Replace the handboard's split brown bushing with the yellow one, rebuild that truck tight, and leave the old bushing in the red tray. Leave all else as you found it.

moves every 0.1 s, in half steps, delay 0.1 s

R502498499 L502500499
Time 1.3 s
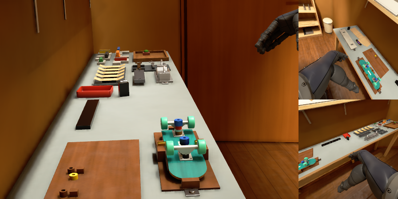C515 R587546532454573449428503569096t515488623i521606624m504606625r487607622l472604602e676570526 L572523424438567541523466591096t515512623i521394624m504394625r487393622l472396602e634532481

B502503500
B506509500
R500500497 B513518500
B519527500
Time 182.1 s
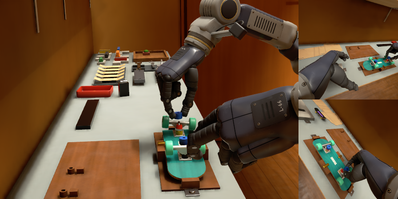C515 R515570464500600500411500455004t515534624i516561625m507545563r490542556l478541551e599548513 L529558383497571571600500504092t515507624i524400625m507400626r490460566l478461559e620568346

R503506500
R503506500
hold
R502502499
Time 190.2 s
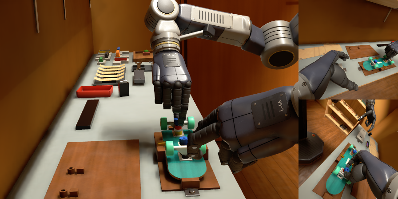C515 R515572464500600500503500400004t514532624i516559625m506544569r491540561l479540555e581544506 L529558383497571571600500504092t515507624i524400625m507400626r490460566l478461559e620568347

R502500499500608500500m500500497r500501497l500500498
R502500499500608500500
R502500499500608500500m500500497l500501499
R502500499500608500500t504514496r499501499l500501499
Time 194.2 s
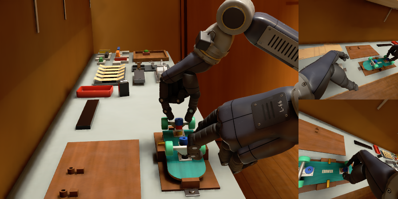C515 R515571464500600500407500537013t515527625i515567626m507544573r490540564l478539559e602562438 L529558383497571571600500504092t515507624i524400625m507400626r490460566l478461559e620568347

R502502499497392500500
R503502500497392500500
R501502502499394498500e420472527
R501500502497416500500
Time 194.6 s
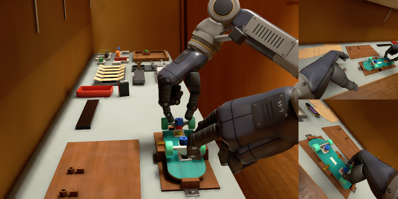C515 R515571464500600501410500456013t515527625i515567626m507544574r490540566l479539559e592561444 L529558383497571571600500504092t515507624i524400625m507400626r490460566l478461559e620568347

R501498502498442501500
R503498500500454500500
R503500500500456500500
R500498503500458500500e478496545
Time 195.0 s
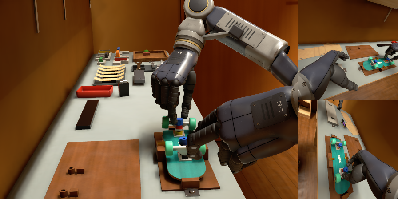C515 R515571464500600500448500415013t515527625i515567626m507544574r490540566l479539559e579555450 L529558383497571571600500504092t515507624i524400625m507400626r490460566l478461559e620568347

R500498503500462500500e496510581
R503502500499464498500e505510591
R504502499499466498500e503502582
R503502500500466500500e496494572
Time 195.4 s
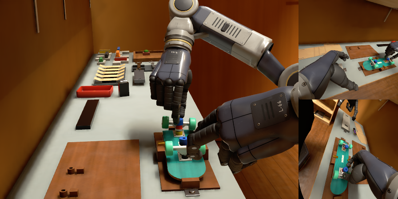C515 R515571464500600500472500404013t515527625i515567626m507544574r490540566l479539559e579557464 L529558383497571571600500504092t515507624i524400625m507400626r490460566l478461559e620568347

R502500499500466500500e493488565
R502500499498464501500e490482559
R502500499498452501500e482470568
R502500499500438500500e470452579
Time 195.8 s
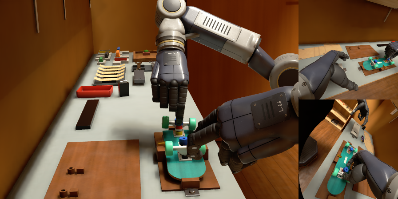C515 R515572464500600500499500400013t515527625i515567626m507544574r490540566l479539559e577554479 L529558383497571571600500504092t515507624i524400625m507400626r490460566l478461559e620568347

R503500500500428500500t500503500i500496500e462436575
R502500499500418500500t500506500i500493500e453416567
R503502497500412500500e444400551 Le499500496
R503502500499430498500t500505500i501493500e454418526
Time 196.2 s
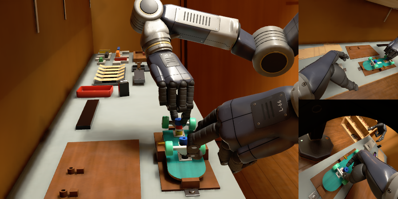C515 R515572464500600500551500414009t515529625i515563626m507544574r490540566l479539559e569541495 L529558383497571571600500504092t515507624i524400625m507400626r490460566l478461559e620568347

R503500500499468498500t500501499i501497499
R503498500500492500500t500505498i502491497m500500499
Rt500511496i502486495m500500497r500500497l501500497
Rt501515495i502485494
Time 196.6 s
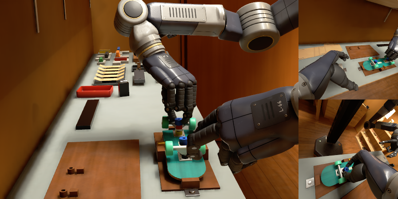C515 R515572464500600500576500435006t515531624i516560626m507544574r490540566l479539559e564530499 L529558383497571571600500504092t515507624i524400625m507400626r490460566l478461559e620568346

Ri502486495m500500497
Rm500500497r500500497l501500497
R503498497500526500500m500500497e514504517
R504500499500570500500t501514496m500500497r500500497
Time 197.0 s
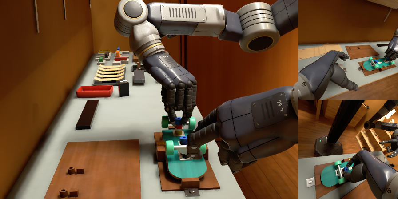C515 R515572464500600500576500435004t515532624i516559625m507544570r491540562l479539556e564530499 L529558383497571571600500504092t515507624i524400625m507400626r490460566l478461559e620568346

R504500502500598500500m500500497r499500497l500500498
R503498500498606501500e582562530
R503498500500608500500t504515496m500500497r500501497l500501498
R503500500500610500500
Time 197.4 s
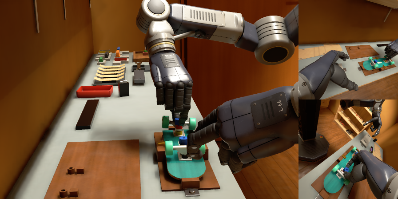C515 R515572464500600500520500402004t514532624i516559625m507544567r490540559l479539553e577540506 L529558383497571571600500504092t515507624i524400625m507400626r490460566l478461559e620567346

R503500500501610502500m500500497l500501499
R503500500501608502500
R503500500500608500500t504514496m500501498r499501499l500501499
R503500500500608500500e546544455
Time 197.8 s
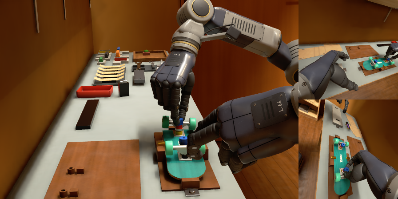C515 R515572464500600500440500420004t514533624i516560626m507544564r491541557l479540552e595554502 L529558383497571571600500504092t515507624i524400625m507400626r490460566l478461559e620567346

R503500497501608502500
R503498497503608500500t504513496r500502499l500501500
R504498499502608499500
R504500499502608499500
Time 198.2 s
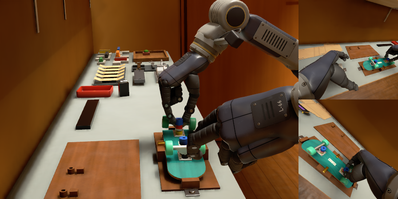C515 R515572464500600499400500490005t514533624i516560626m507545563r490542556l478541551e602562492 L529558383497571571600500504092t515507624i524400625m507400626r490460566l478461559e620568347

R503500497502608499500e442486476
R503500497503610500500
R503498497503590500500
R503498497503556500500
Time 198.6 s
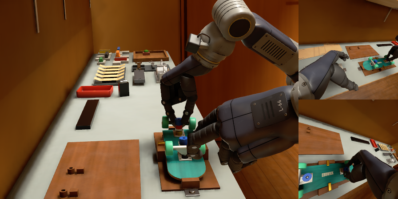C515 R515573464500600499426500567005t516533624i516560626m507545563r490543556l478542551e591561485 L529558383497571571600500504092t515507624i524400625m507400626r490460566l478461559e620567346

R502498499502534499500
R499494498500526500500e484502461
R500494500500526500500e501516428
R503498500502526499500e506514418
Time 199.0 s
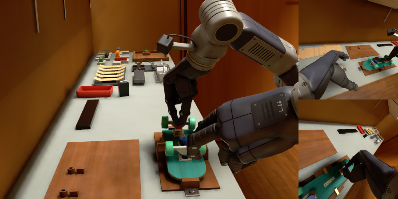C515 R515572464499600499452500588005t516533624i516560626m507545563r490543556l478542551e585559478 L529558383497571571600500504092t515507624i524400625m507400626r490460566l478461559e620568346

R503498500502526499500e505506424
R503498500500526500500e502502429
R503498500500528500500e498496430
R501498502500538500500e494486420
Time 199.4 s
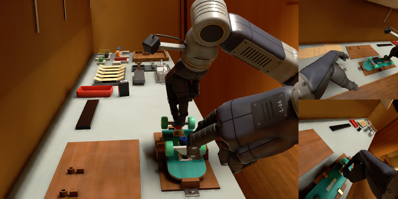C515 R515572464500600500471500596005t516533624i516560626m507545563r490543556l478542551e586561461 L529558383497571571600500504092t515507624i524400625m507400626r490460566l478461559e620568346

R501498502501546502500e488476413
R503498500501548502500e483468417
R503498500500550500500e479460423
R503498503500564500500e466440418
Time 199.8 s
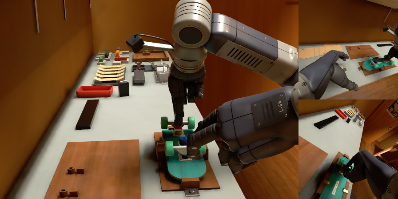C515 R515572464499600500503500600005t516533624i516560626m507545563r490543556l478542551e584557443 L529558383497571571600500504092t515507624i524400625m507400626r490460566l478461559e620568347

R503498503500580500500e451414413
R503498500500570500500t501508498i501492498e452414433
R504498499502536499500t500501500i500499500
R504496502t500499500i500501500e491482489
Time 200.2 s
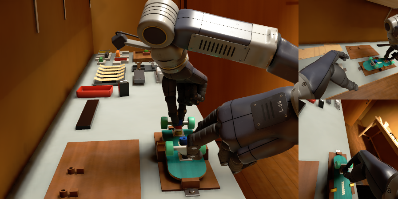C515 R515572464499600500552500585005t516532624i516560626m507545563r490543556l478542551e576541426 L529558383497571571600500504092t515507624i524400625m507400626r490460566l478461559e620568347

Rt500497500i500502500
R501498502498478501500t501497499i500503499e515502487
R501498502497436500500t500495500i499506500m500500502r500499502l500499501e550528481
R504498502500404500500t500497500m500499505r500498504l501498503
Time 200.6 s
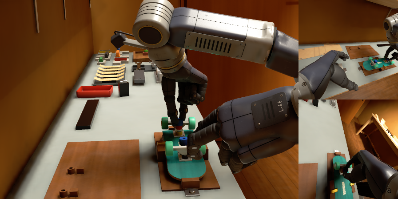C515 R515572464500600500550500586009t516529624i516562626m507545563r490543556l478542551e576539424 L529558383497571571600500504092t515507624i524400625m507400626r490460566l478461559e620568347

R504496502501392502500m500497506r500496505l501498506
R501496502500392500500t499500500m499500505r500498506l500499504e576562524
R501498502500392500500i500499499m499500503r500500504
R501498502500392500500m500500502r500501503l500500502
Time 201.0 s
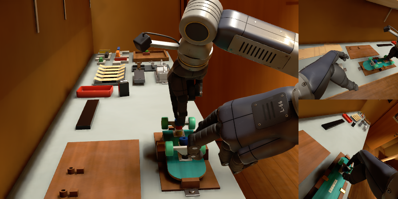C515 R515571464500600500475500597014t516526624i515568626m507543568r490540561l479540556e593552425 L529558383497571571600500504092t515507624i524400625m507400626r490460566l478461559e620568347

R501498502500392500500m500500502r500500502
R503498503500392500500m500500502r500500502
R503498503500392500500m500500502r500500502l500500502
R503500500500392500500m500500502
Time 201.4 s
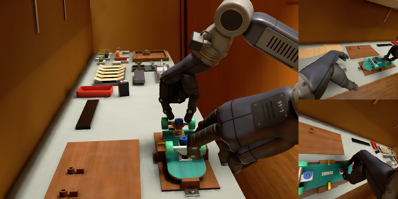C515 R515571464500600500411500546013t515527624i515567625m506543571r490540564l478540558e602562436 L529558383497571571600500504092t515507624i524400625m507400626r490460566l478461559e620568347

R503502500500392500500m500500502e456494522
R501502502499392498500m500500502l501499501
R501502502497392500500
R501500502497402500500m500501502
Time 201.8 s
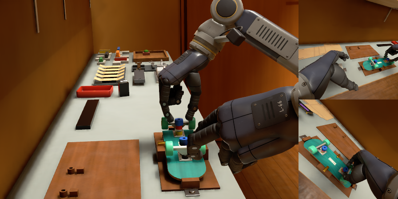C515 R515571464500600501406501466013t515527624i515567625m506543573r490541566l478540560e593561443 L529558383497571571600500504092t515507624i524400625m507400626r490460566l478461559e620568347

R501498502498428501500
R504498502500448500500
R504500502500454500500e465480514
R500500500500454500500e475490535
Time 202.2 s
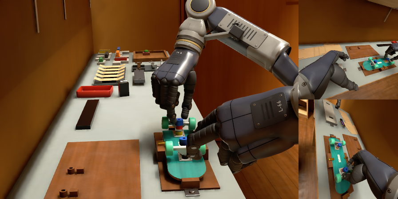C515 R515571464500600500441500419014t515527624i515567625m507544574r490540566l479539560e581557449 L529558383497571571600500504092t515507624i524400625m507400626r490460566l478461559e620568347

R500498500500458500500e492506576
R501500502500464500500e503512592
R504502502499466498500e502504585
R503502500499466498500e498496574
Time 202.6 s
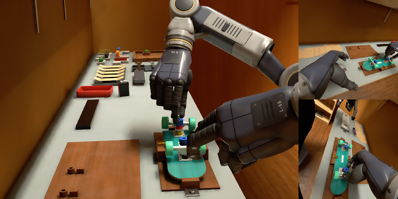C515 R515571464500600500470500404014t515527624i515567625m506544575r490540566l479539560e579557463 L529558383497571571600500504092t515507624i524400625m507400626r490460566l478461559e620568347

R502500499500466500500e494490563
R502500499498466501500e492486558
R502500499498458501500e486476563
R502500499500442500500e476458576
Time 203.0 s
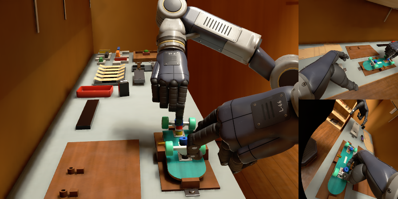C515 R515572464500600500497500400014t515527624i515567625m506544575r490540566l479539560e578555478 L529558383497571571600500504092t515507624i524400625m507400626r490460566l478461559e620568347

R502500499500430500500e465438578
R502500499500422500500t500505500i500496500e455422571
R503502497500414500500e446406557
R503502500500422500500t500505500e449408536
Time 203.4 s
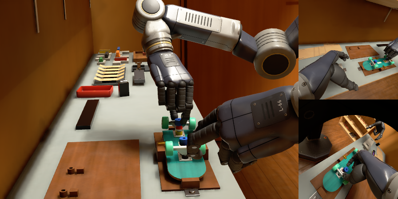C515 R515572464500600500547500412013t515527624i515566625m506544575r490540566l479539560e570542494 L529558383497571571600500504092t515507624i524400625m507400626r490460566l478461559e620568347

R504500502499456498500t500504500i500496500
R504498499499486498500t500504500
Rt500500499i500501500
Rt501506498i501496498m500500499r500500499l500500499
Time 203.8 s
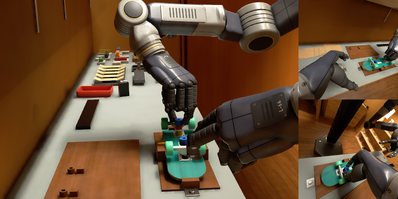C515 R515572464501600500576500435006t515532625i515562625m506544575r490540566l479539560e564530498 L529558383497571571600500504092t515507624i524400625m507400626r490460566l478461559e620568347

R503500500500514500500t501511497i501491497m500500497r500500497l500500497e508500512
R503500500501556502500t501514496i502487496l501500497
R503500500501592502500m500500497r500500497e564548540
R503500500498606501500t502513496m500500497r500500497l501501497
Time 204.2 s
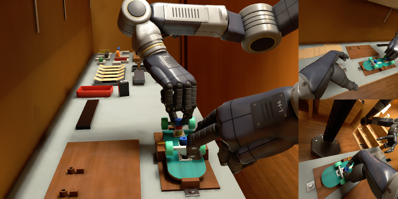C515 R515572464500600501562500421004t515533624i516561625m507544572r490540564l479539558e567532502 L529558383497571571600500504092t515507624i524400625m507400626r490460566l478461559e620568347

R503498500498608501500m500500497
R503500500500608500500m500500497r500500497
R502500499500610500500m500500497r500500497l500500498
R502498499500610500500e574556478
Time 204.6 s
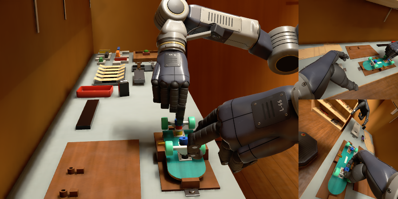C515 R515573464500600500484500401004t515534624i516561625m507544569r490540561l479540555e585547506 L529558383497571571600500504092t515507624i524400625m507400626r490460566l478461559e620568347

R502498499500608500500m500500497r500501497l500500498
R502500499500606500500
R502500499500608500500m500500497l500501499
R502498499500608500500
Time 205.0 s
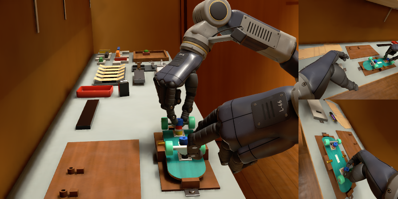C515 R515572464500600500416500445004t515533624i516561625m507544566r491541557l479540552e600559498 L529558383497571571600500504092t515507624i524400625m507400626r490460566l478461559e620568347

R503498500500608500500m500501498r499501499l500501499
R501500502502608499500
R501500502502608499500e446490478
R503500500503610500500
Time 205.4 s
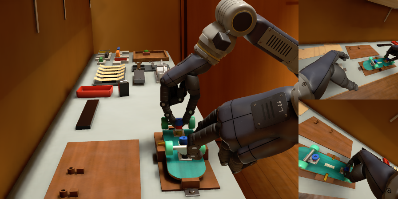C515 R515572464500600499403501525004t515534624i516561625m507545563r490542556l479541551e600563488 L529558383497571571600500504092t515507624i524400625m507400626r490460566l478461559e620568347

R503498500503600500500
R502498499501568502500
R503498500500540500500
R500494500500528500500e482498468
